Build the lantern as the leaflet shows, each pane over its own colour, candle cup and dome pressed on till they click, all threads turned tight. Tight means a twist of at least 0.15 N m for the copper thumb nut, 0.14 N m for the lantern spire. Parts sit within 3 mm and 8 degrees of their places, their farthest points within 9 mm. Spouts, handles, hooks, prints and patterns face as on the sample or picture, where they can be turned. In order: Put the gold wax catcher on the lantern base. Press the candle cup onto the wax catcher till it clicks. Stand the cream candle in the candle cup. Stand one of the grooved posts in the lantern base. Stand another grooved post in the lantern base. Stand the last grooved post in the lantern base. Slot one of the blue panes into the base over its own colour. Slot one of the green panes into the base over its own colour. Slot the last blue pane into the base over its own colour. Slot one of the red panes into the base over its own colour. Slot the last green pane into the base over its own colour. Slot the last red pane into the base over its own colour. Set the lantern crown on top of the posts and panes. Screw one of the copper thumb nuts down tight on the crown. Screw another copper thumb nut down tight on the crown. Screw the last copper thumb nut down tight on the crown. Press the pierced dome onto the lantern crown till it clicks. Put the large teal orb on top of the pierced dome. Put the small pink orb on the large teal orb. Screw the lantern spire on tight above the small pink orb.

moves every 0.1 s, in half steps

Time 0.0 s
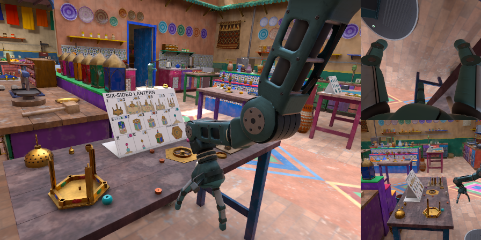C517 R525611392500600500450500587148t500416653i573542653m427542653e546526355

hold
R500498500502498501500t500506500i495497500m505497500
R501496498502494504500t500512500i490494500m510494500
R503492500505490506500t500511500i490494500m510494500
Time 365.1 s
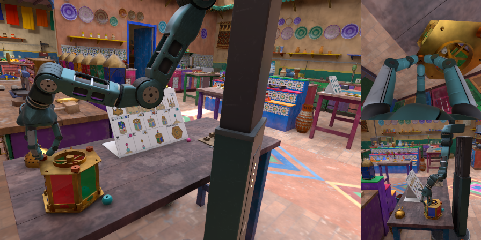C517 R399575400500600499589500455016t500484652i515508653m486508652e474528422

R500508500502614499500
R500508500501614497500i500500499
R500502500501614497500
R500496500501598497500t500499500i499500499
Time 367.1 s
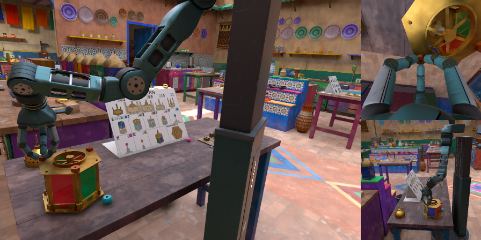C517 R398575400499600499530499405016t500484652i515508652m486508653e464521414

R500490500502524499500
R500486500502440499500
R503488503502396499500
R504492505500388500500i500500501
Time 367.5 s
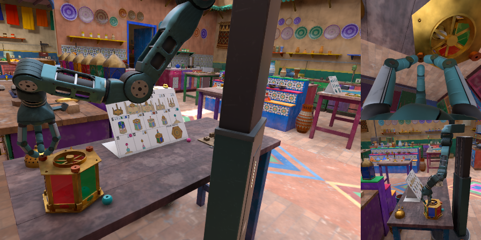C517 R398573400500600500566500425016t500484652i514508652m486508653e467523416

R503498503500388500500
R500502500501388502500
R498508501501386502500
R498514501500402500500
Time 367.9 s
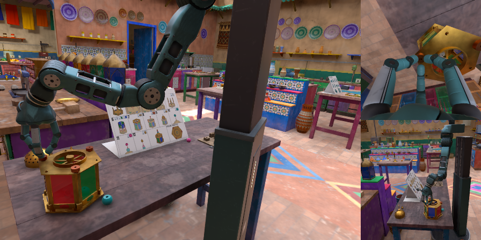C517 R399574400500600500599500487016t500484652i514508653m486508653e475529423

R499516503500480500500
R501514502500562500500
R502510499500604500500
R502508499500614500500
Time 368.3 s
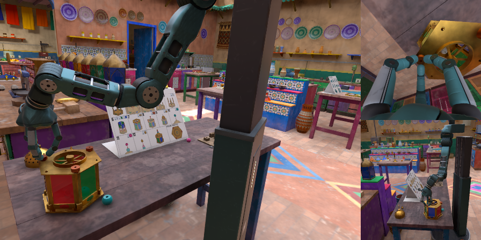C517 R398575400500600499590500456016t500484652i514508652m486508653e474528422

R500508500502616499500
R500508500502616499500i501501500
R502502499502616499500
R500496500502602499500
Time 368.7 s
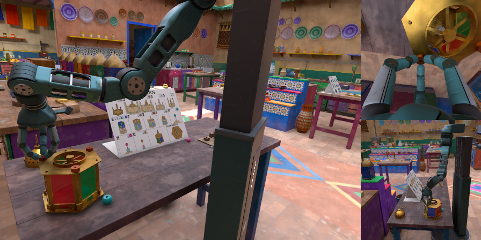C517 R398575400499600499529500404016t500484653i514508652m486508653e464521414

R500490500501524497500m500500499
R500486500501440497500
R503488503500396500500
R503492503501388502500m500500501
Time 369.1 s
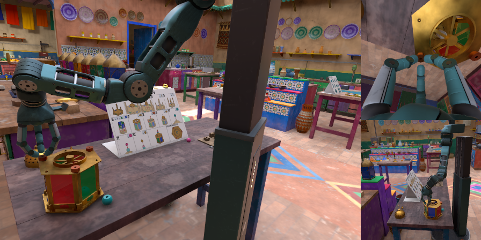C517 R398573400500600499565499424016t500484652i515508652m486508652e466523416

R503498503501386502500m500500501
R501502502500386500500
R498508501500388500500
R498514501501404502500
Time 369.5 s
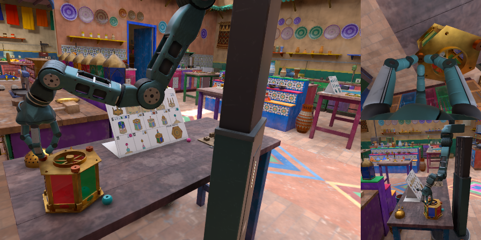C517 R398574400500600500600500496016t500484652i515508652m486508653e475529423

R499516503501480502500
R501514502500562500500
R502510499500604500500
R502508499500614500500
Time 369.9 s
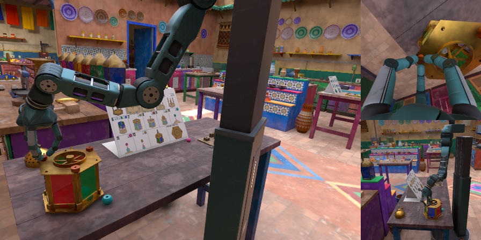C517 R398575400499600499590500456016t500484652i515508652m486508653e474528421

R500508500501616497500i499500500
R500508500501616497500
R503502501502616499500
R503496501502600499500
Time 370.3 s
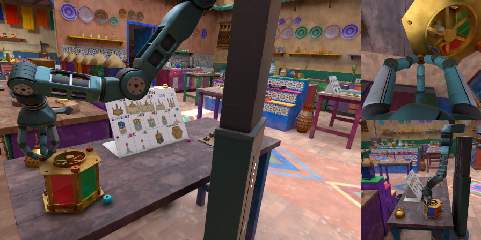C517 R398575400499600499529499404016t500484652i514508652m486508653e464521414

R500490500502524499500t500499500
R500486500502440499500
R503488501502396499500t500499500
R503494503500388500500t500501500
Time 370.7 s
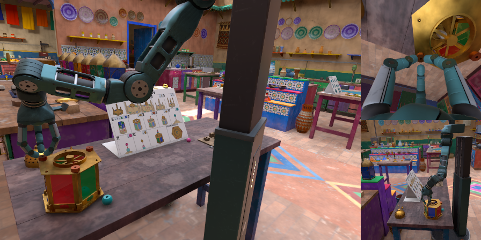C517 R398573399500600500565500424016t500483652i514508652m486508653e467523416

R502498504500388500500t500501500
R499502503500386500500
R498508501500386500500
R499512503501402502500
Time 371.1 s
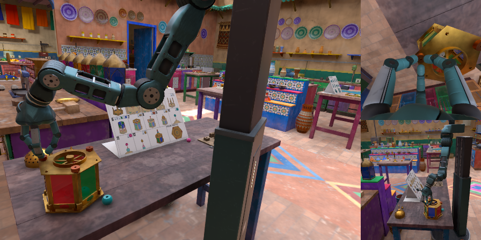C517 R398574400501600500600499496016t500484652i514508652m486508653e475529423

R501514502501480502500
R503514501498562501500
R502510499500604500500
R500508500502614499500
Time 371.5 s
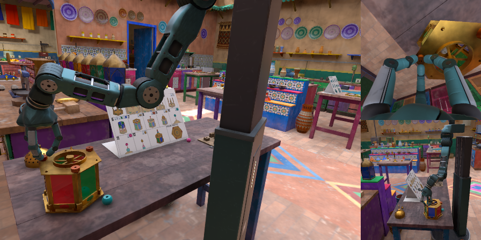C517 R399576400500600499590500456016t500483653i514508652m486508652e474528422

R500508500502616499500
R500508500502616499500m499501500
R500502500501616497500
R503494501501602497500
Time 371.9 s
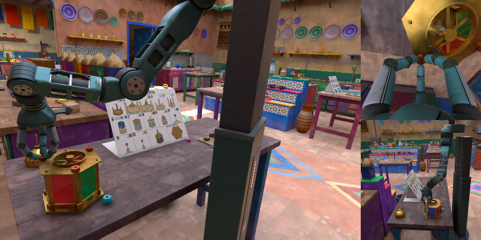C517 R398575400500600499529499404018t500483653i515509653m485509652e464521414

R503488501502526499500
R502486499502440499500
R503490501502396499500
R502494504500386500500
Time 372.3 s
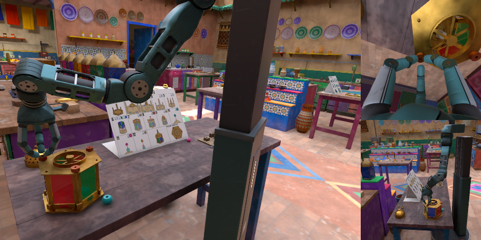C517 R399573399500600500565500424017t500483653i514508652m485508652e467523416

R502498504500386500500
R499500503500388500500
R498508501500388500500
R498512501499396503500
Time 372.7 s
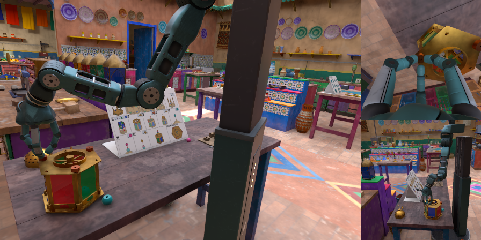C517 R398574400501600500600499496016t500484653i514508652m485508652e475529423

R501508502499432503500
R501502502
hold
hold
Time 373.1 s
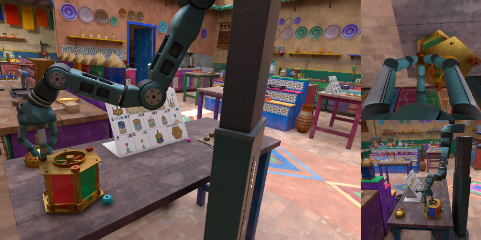C517 R398575400500600500599500517016t500484653i514508652m485508652e476530426

hold
hold
hold
R503502501
hold
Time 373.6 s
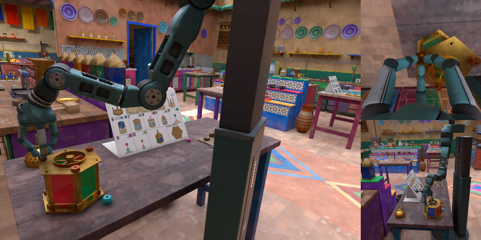C517 R399575400500600500599500516016t500484653i514508652m485508652e477530426

hold
hold
Rt500494500i505503500m495503500
Rt500490500i507504500m493504500
Rt500490500
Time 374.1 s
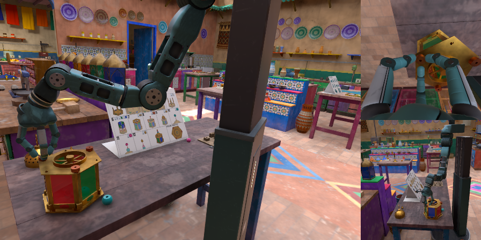C517 R399575400500600500599500516028t500476653i519511652m481511652e477530426

Rt500496500
Ri502501500
Rt500502500
R500504500t500501500
R498508501
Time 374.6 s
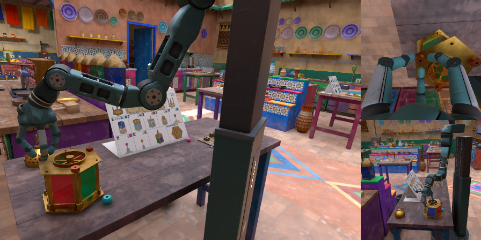C517 R399576400500600500599500516033t500475653i521512652m479512652e477530426

R498512501
R497512499
R497510499
hold
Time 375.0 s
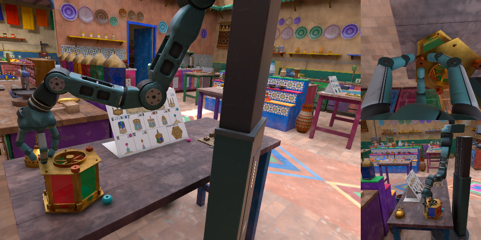C517 R398578400500600500599500516033t500475653i521512652m479512652e477530426

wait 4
R500498500
hold
hold
hold
Rt500505500i496498500m504498500
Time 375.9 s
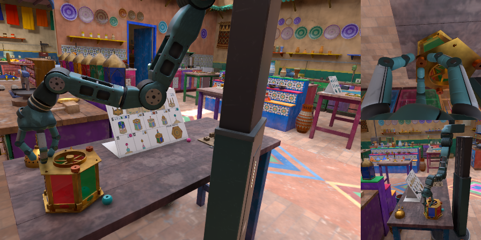C517 R398578400500600500599500516033t500475653i521512652m479512652e477530426

hold
R498500501t500505500i496498500m504498500
Rt500505500i496498500m504498500
R500500500i496498500m504498500
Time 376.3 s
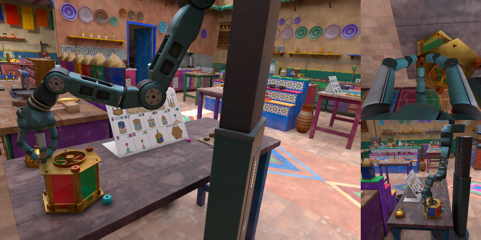C517 R398578400500600500599500516022t500482653i517510653m483510653e476530426

Rt500506497i492496496m508496496
Rt500511494i484491491m516491491
Rt500512493i483490490m517490490
Rt500513493i482490489m518490489
Rt500515492i479488487m521488487
R500498500500502500500t500516491i478487485m522487485
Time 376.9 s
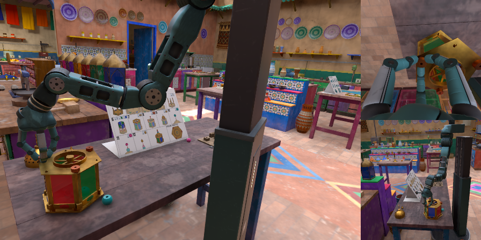C517 R398578400500600500599500516018t500484651i516509652m485509652e477530426

R500498500500508500500t500517491i477487485m523487485
R500498500500526500500
R500498500500550500500t500517490i476486484m524486484
R500498500500566500500
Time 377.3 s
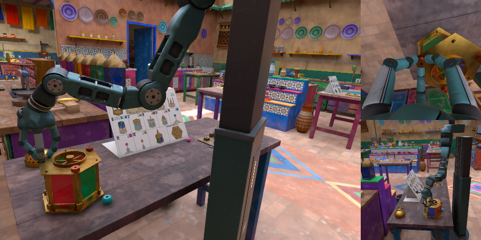C517 R398578400500600500600500497017t500484651i515509651m485509651e476530424

R500498500500572500500
R500498500500574500500t500518490
R501498502500576500500i475485483m525486483
R501498502500576500500
